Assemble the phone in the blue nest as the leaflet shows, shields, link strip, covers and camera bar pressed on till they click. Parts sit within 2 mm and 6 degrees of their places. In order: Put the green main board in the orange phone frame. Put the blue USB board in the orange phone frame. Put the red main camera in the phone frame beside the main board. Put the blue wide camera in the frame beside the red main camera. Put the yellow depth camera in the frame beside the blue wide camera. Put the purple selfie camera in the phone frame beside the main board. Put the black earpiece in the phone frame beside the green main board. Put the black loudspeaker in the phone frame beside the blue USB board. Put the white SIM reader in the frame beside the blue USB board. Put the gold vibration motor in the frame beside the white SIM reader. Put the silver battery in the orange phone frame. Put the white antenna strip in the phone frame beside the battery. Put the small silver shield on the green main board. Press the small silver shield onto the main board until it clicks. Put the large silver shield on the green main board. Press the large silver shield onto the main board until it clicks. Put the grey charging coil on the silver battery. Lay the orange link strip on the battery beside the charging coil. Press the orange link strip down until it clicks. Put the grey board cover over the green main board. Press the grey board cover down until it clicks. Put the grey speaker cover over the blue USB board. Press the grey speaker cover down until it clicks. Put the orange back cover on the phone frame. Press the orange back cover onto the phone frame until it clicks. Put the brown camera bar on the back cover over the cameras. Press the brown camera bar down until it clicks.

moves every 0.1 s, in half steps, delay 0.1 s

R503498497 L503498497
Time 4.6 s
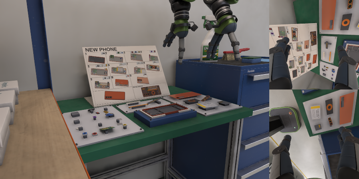C513 R589515446500600500470500595126t500425646i512574647m488574647e644436405 L544512474486588546526548416126t500575645i512426647m488426647e574449380

R503510503506496507500 L508502484
R501530515516490515500 L518508464
R520558516522474521500 L531518435497506503500
R547580507525456520500 L545526408491518507500
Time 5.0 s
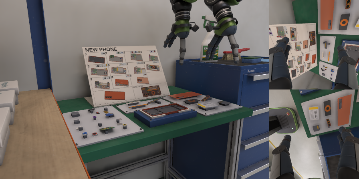C513 R588518448496600504467494594126t500425646i512574647m488574647e645438404 L546513471486588545526548416126t500575645i512426647m488426647e575451378

R581594488523436517500 L556534384488536515500
R609596470521424512500 L564538370485556524500
R631584453517418506500 L565540366482570532500
R643566438515416499500 L561538371477580534500
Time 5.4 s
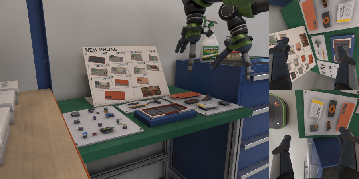C513 R600533447483598513438479575126t500425646i512574647m488574647e657453394 L554518453487590543503543410126t500575645i512426647m488426647e582462363

R648544429512416496500 L555536382470584529500
R650522424510416491500 L549534392461586524500
R652508420507418488500 L546534400455586517500
R652502420504422482500 L545534402451584511500
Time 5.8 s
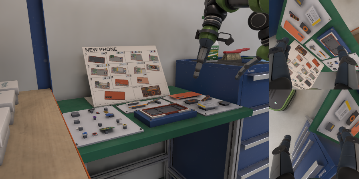C513 R624540435479597510410476537126t500425646i512574647m488574647e677468376 L563524433491594532454525415126t500575645i512426647m488426647e589470346

R650500418503426480500 L549534397453586506500
R650500418500432477500 L553538387458588504500
R640498422499438474500 L558542374466582500500
R627498430496448475500 L562544363475572499500
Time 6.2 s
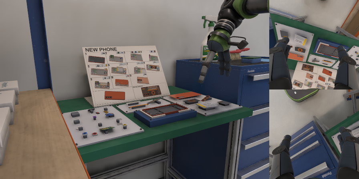C513 R649540422486599504401487496126t500425646i512574647m488574647e695473357 L571531416497599510418504443126t500575645i512426647m488426647e592472336

R602498444498458478500 L559542364482552497500
R577500459498470482500 L555538375490532498500
R548500473499480487500 L544532401
R526500486 L532524426
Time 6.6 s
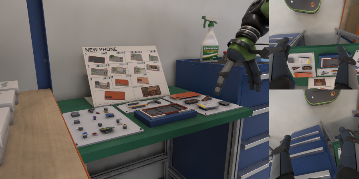C513 R666540413497600501404498473126t500425646i512574647m488574647e706473344 L581537394499600501405500469126t500575645i512426647m488426647e593473316

R511500493 L520516452
L512508473
hold
hold
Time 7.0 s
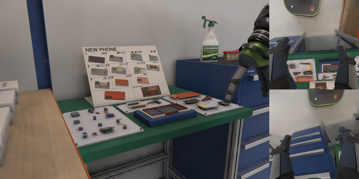C513 R668540412500600500405500470126t500425646i512574647m488574647e708472342 L584540386500600500405500470126t500575645i512426647m488426647e592472307

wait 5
R501498496 L501498496
hold
hold
hold
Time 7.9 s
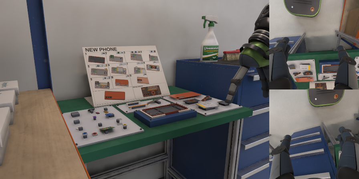C513 R668540412500600500405500470126t500425646i512574647m488574647e708472342 L585540386500600500405500470126t500575645i512426647m488426647e592472306

hold
B502502501
B507507503
B515513505
B523520507
